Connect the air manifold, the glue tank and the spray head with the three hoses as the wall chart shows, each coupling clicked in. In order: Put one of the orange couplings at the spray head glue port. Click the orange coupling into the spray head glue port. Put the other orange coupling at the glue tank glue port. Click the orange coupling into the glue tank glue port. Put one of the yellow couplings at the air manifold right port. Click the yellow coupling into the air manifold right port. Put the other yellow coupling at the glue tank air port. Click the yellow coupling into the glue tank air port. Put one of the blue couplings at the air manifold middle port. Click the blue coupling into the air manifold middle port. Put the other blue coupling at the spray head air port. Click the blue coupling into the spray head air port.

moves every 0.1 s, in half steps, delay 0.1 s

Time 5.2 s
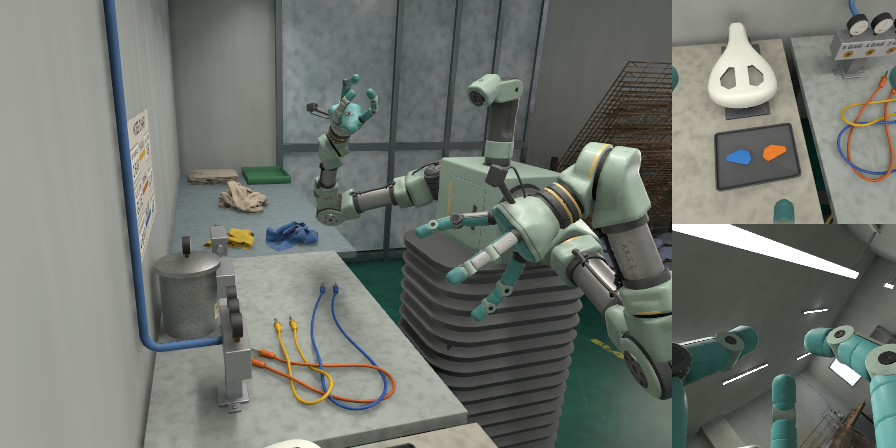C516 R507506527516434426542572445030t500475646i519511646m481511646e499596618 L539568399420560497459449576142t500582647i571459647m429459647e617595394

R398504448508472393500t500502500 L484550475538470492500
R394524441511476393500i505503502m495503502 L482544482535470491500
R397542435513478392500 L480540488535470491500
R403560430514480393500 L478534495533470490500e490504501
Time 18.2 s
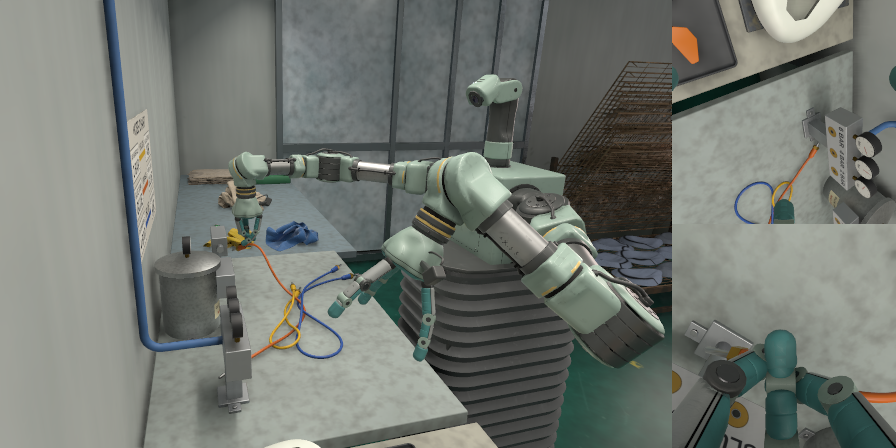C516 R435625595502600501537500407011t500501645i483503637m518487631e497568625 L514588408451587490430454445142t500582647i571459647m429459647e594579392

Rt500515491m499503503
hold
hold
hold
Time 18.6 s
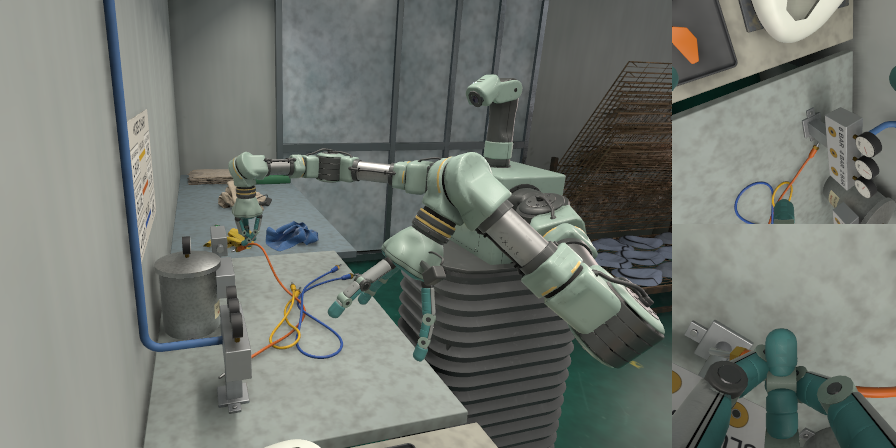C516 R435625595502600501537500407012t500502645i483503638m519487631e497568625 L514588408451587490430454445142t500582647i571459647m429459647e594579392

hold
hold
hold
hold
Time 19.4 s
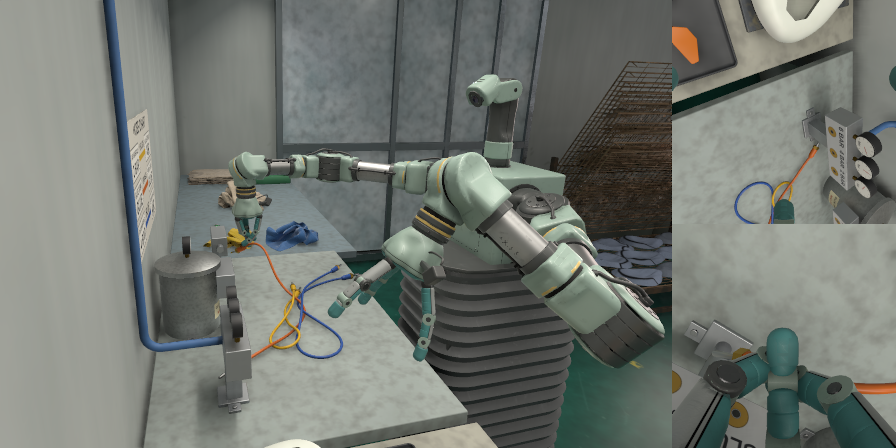C516 R435625595502600501537500407012t500502645i484503638m520488630e497568625 L514588408451587490430454445142t500582647i571459647m429459647e594579392

R504506505498500501500t500518488i493483489m501500500
R506522513t500518487i492483488m501500499
R512546526t500521484i488481483m504498496e513522521
R517566538500500503500t500524481i485479479m507497493
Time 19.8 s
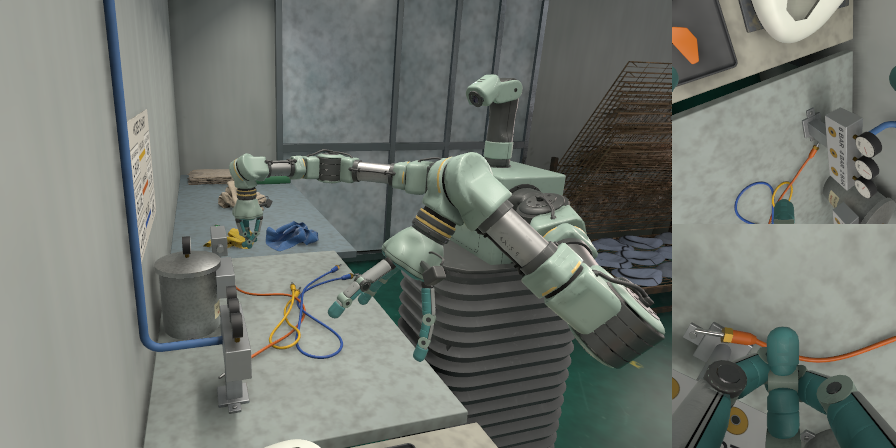C516 R435628597502600501537500407014t500503644i483503638m521487628e498570627 L514588408451587490430454445142t500582647i571459647m429459647e594579392

R516556531t500494502i518498509m477514518
R510532518t500491504i521500510m474516520
R503506503498500501500t500491504
hold
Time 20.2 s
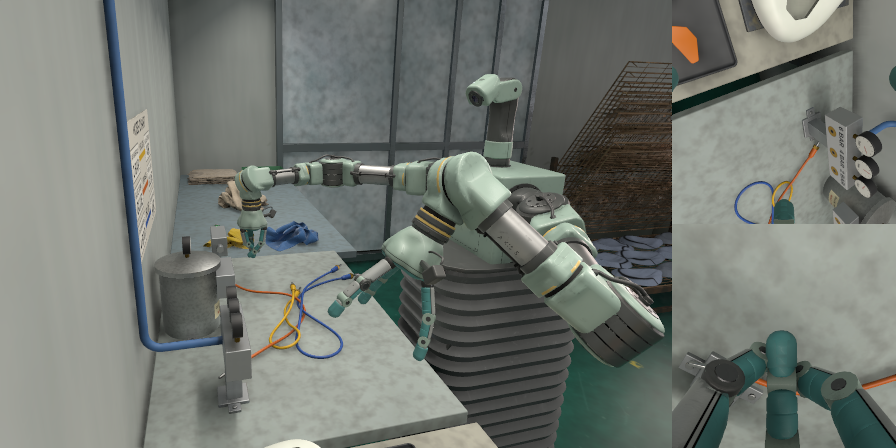C516 R437636601501600500537500407003t500495648i495506644m513492636e500573631 L514588408451587490430454445142t500582647i571459647m429459647e594579392

hold
hold
Ri505496501m484509510
Rt500496499i510499502m479511511
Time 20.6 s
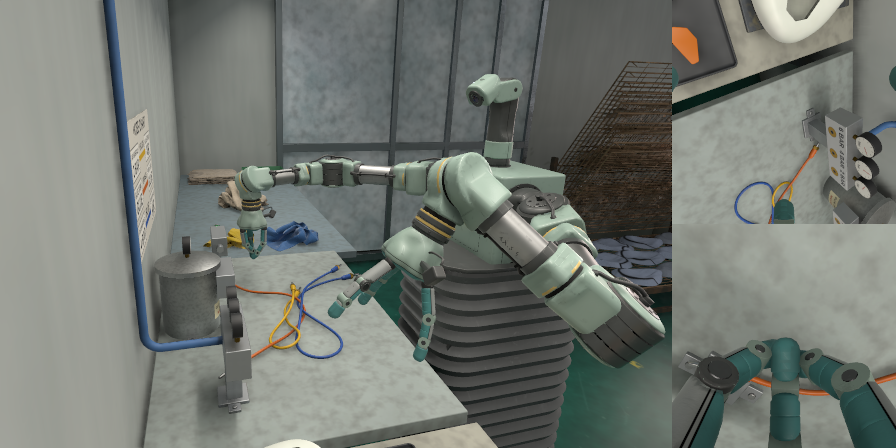C516 R437636600501600500537500407002t500493649i501507647m512495637e501573631 L514588408451587490430454445142t500582647i571459647m429459647e594579392

Rt500483500i518506501m468516511
Rt500478498i523509499m466517509
Rt500481498i519507498m470517505
Ri513505499
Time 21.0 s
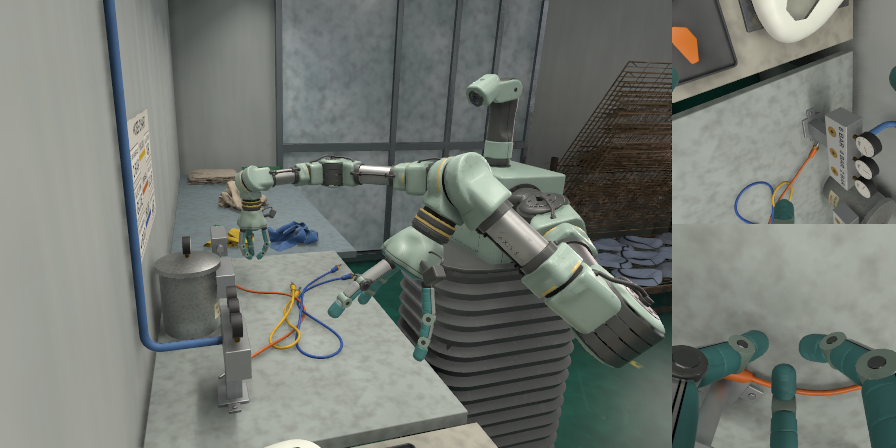C516 R437636600501600500537500407035t500473647i522514647m480511646e501573631 L514588408451587490430454445142t500582647i571459647m429459647e594579392

Ri506502500
hold
hold
hold
R502494490500508500500t500508500i493495500m507496500
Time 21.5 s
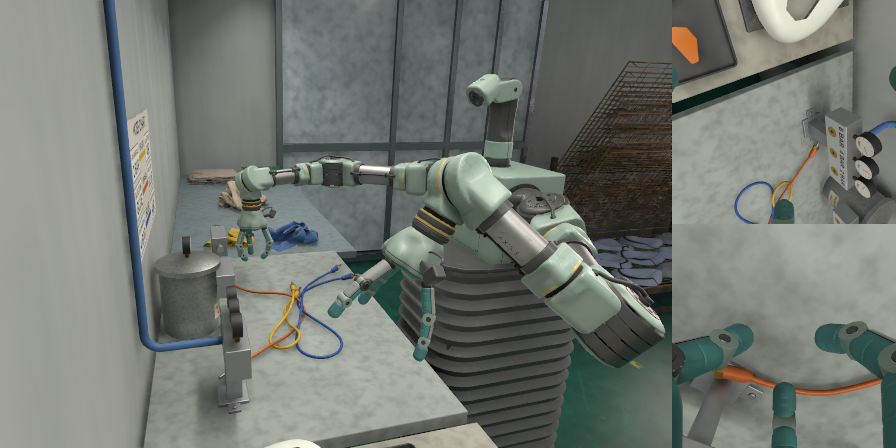C516 R437636600501600500537500407048t500468647i528516647m472516646e501573631 L514588408451587490430454445142t500582647i571459647m429459647e594579392

R500488476500518500500t500504499i495497499m504497499
R499482459500530500500t500516494i480488491m519489492
R497478450501540502500t500505500i496497500m504498500
R496474443501544502500t500501502i499499502
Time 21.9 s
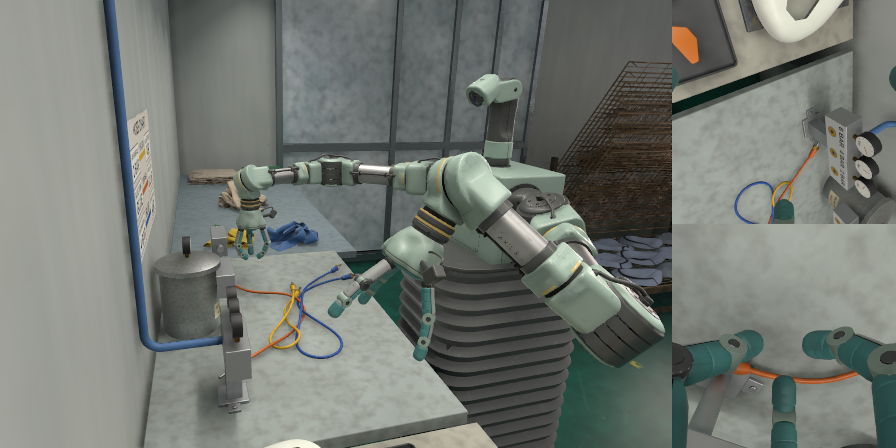C516 R436634595501600500523500403020t500481643i514508643m485509643e499572627 L514588408451587490430454445142t500582647i571459647m429459647e594579392

R496472440501548502500t500498503i504502504m497501504
R496478440500548500500t500506498i492496497m507495497
R498486442498548501500t500520490i476486485m524486486
R497498444498548501500t500504499i495497498m505497498
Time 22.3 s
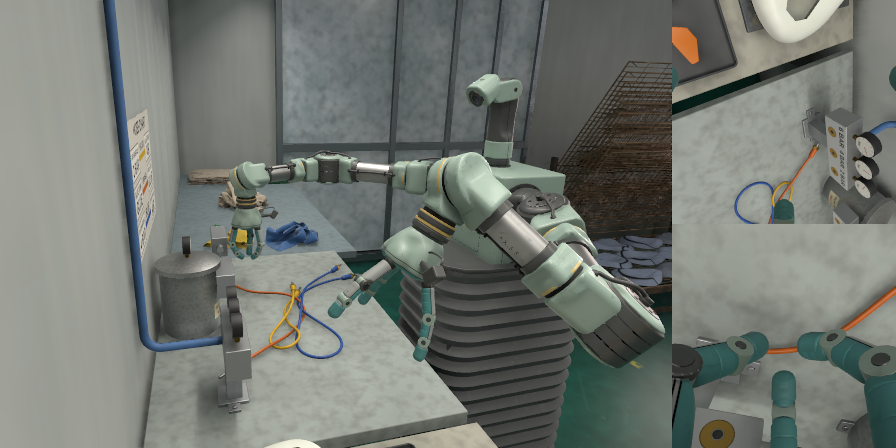C516 R435630584500600501494501400009t500486643i509505642m490506642e496568621 L514588408451587490430454445142t500582647i571459647m429459647e594579392

R496506446498546501500t500494504i509505505m492505505
R497516450500546500500i512508507
R498522457500542500500
R500522466500534500500t500498500i503502501
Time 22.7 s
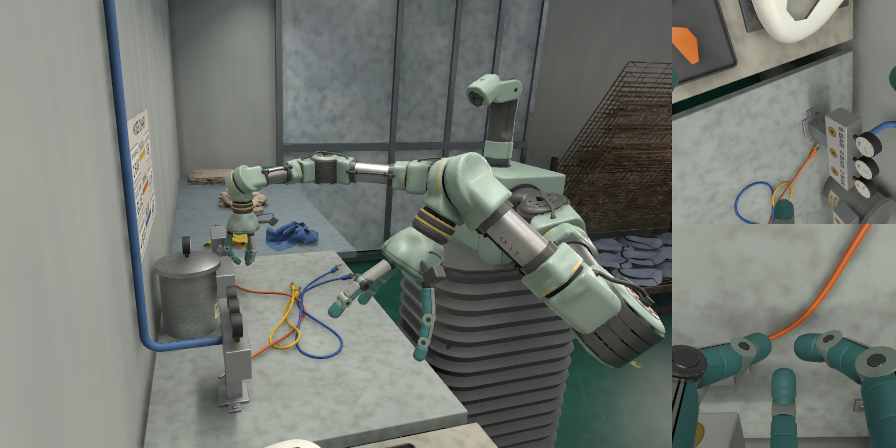C516 R434633575500600500466500406023t500480647i517509647m483510647e493569614 L514588408451587490430454445142t500582647i571459647m429459647e594579392

R499516477498524501500
R501510489
hold
R503500500500500500500
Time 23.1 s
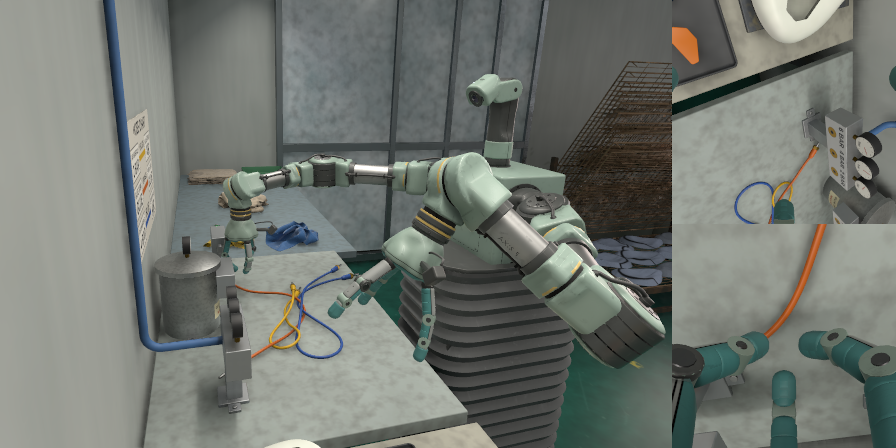C516 R434635572500600500456500410025t500480646i518510647m482510647e492570611 L514588408451587490430454445142t500582647i571459647m429459647e594579392

hold
hold
R502520499500504500500
R502542499500508500500
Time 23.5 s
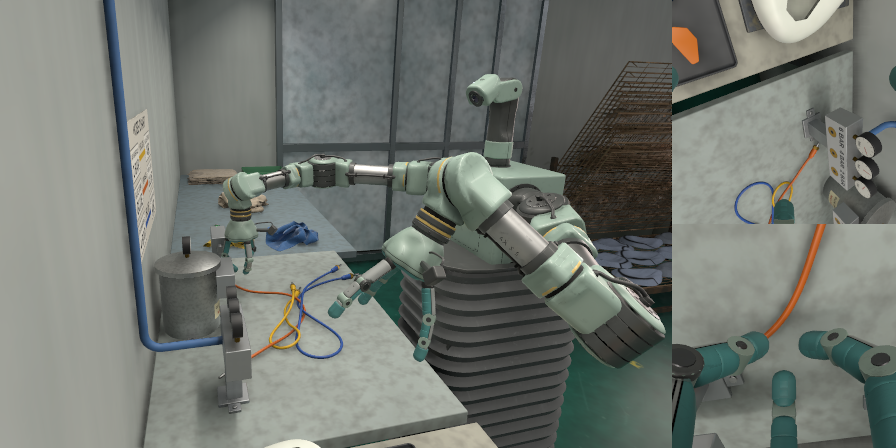C516 R434635571500600500457500410025t500479646i518510647m482510647e492570611 L514588408451587490430454445142t500582647i571459647m429459647e594579392

R500558497500510500500
R499554498500510500500
R500548500
R501540502
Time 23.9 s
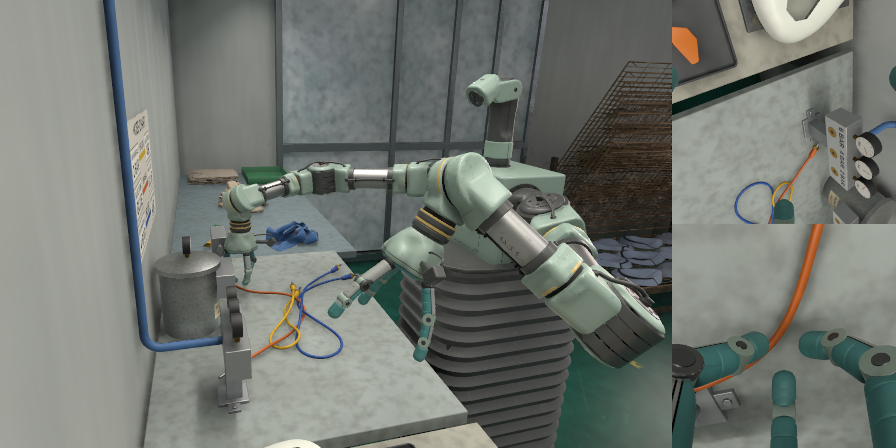C516 R433646571500600500451501413025t500479646i518510647m482510647e492576609 L514588408451587490430454445142t500582647i571459647m429459647e594579392

R504536502
R503530500
R504520502
R501508502
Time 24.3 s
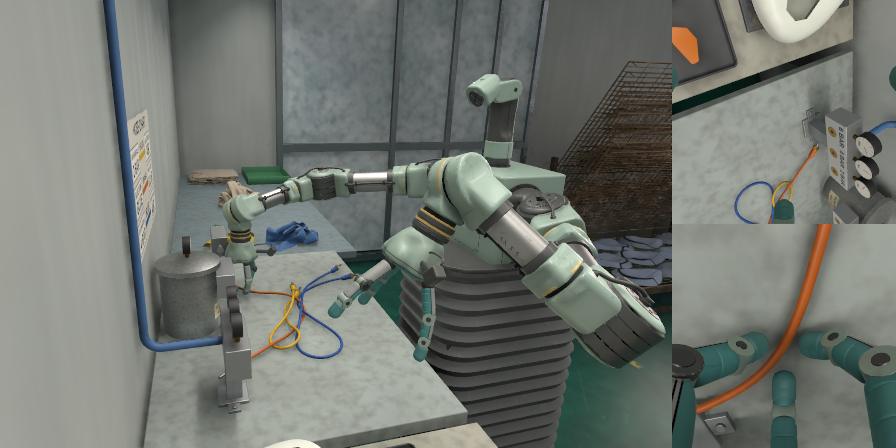C516 R433652571500600500451500413025t500479646i518510647m482510647e492579608 L514588408451587490430454445142t500582647i571459647m429459647e594579392

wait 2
Rt500504500i496498500m504498500
Ri495497500m505497500
Rt500504500
Rt500504501i495497500m505497500
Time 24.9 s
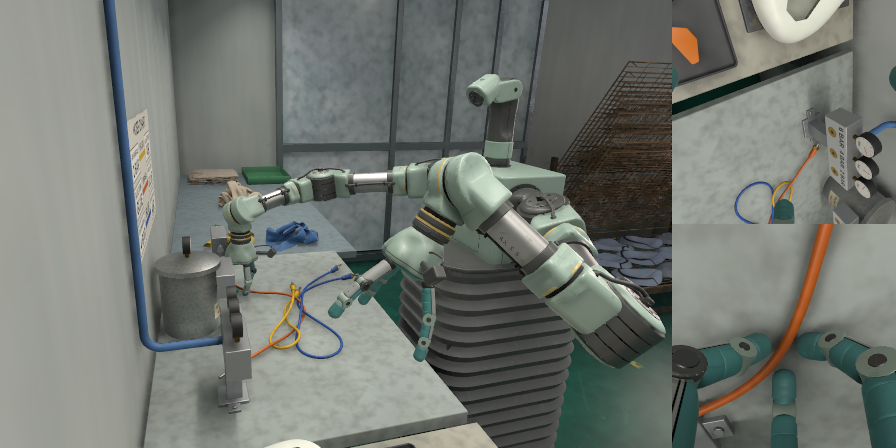C516 R433652571500600500451500413018t500483646i515508647m485509647e492579608 L514588408451587490430454445142t500582647i571459647m429459647e594579392

Rt500504501i495497500m505497500
Rt500505500i495497500m505497500
Rt500506499i494497499m505497499
Rt500507499i494496499m506496499
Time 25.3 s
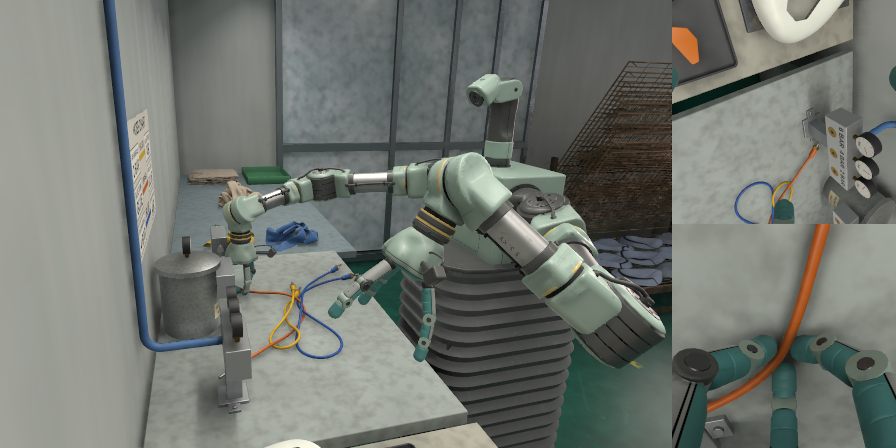C516 R433652571500600500451500413011t500486648i512507648m489507648e492579608 L514588408451587490430454445142t500582647i571459647m429459647e594579392

Rt500508499i495497499m507496499
Rt500507497i492495496m508496496
Rt500514493i483490490m516491490
Rt500520489i476486484m523487484
Rt500520489i476486484m524486484
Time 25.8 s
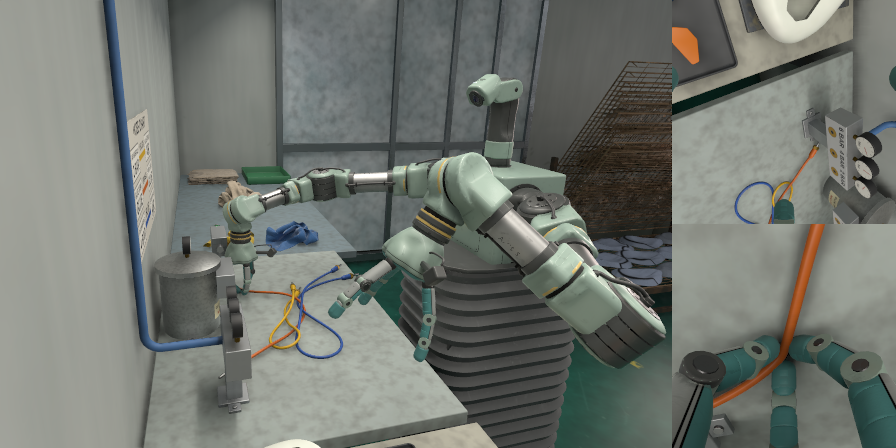C516 R433652571500600500451500413008t500488648i511506648m490506648e492579608 L514588408451587490430454445142t500582647i571459647m429459647e594579392

hold
R503500503
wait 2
R515480508500508500500e503482513
R527460514500516500500e506466532
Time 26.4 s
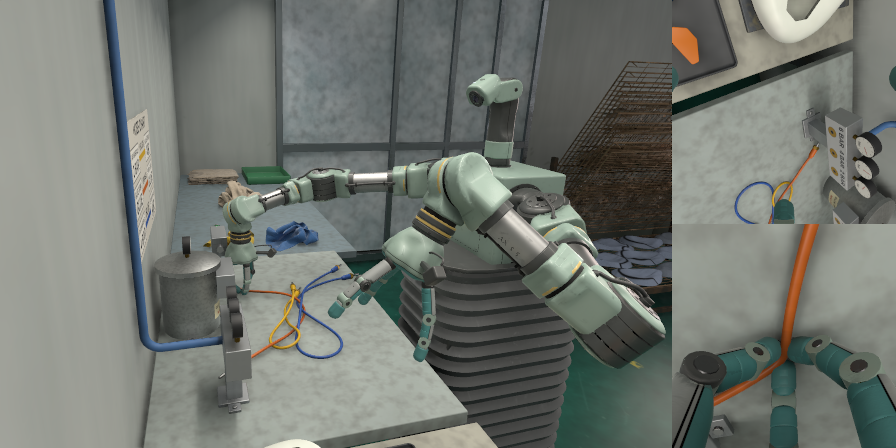C516 R433652571500600500451500413006t500489648i509505648m490505648e492579608 L514588408451587490430454445142t500582647i571459647m429459647e594579392

R538442520500528500500
R541444523500536500500
R538456526500542500500
R529468525500544500500
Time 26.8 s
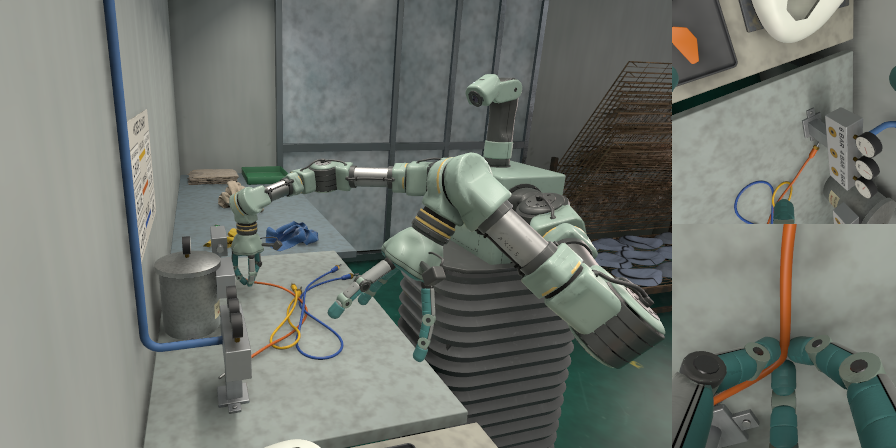C516 R439643574500600500437500422006t500489648i509505648m490505648e495571618 L514588408451587490430454445142t500582647i571459647m429459647e594579392

R525478523499546498500
R522482523499546498500
R524486525499546498500
R525490526500544500500
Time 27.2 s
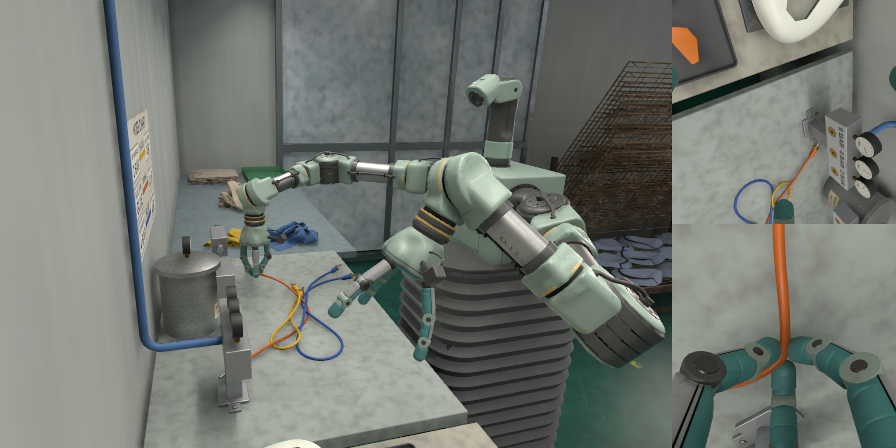C516 R443640578500600500418500443006t500489648i509505648m490505648e497568624 L514588408451587490430454445142t500582647i571459647m429459647e594579392

R523496527500544500500
R522504529500544500500
R520514530500544500500
R520520530500542500500
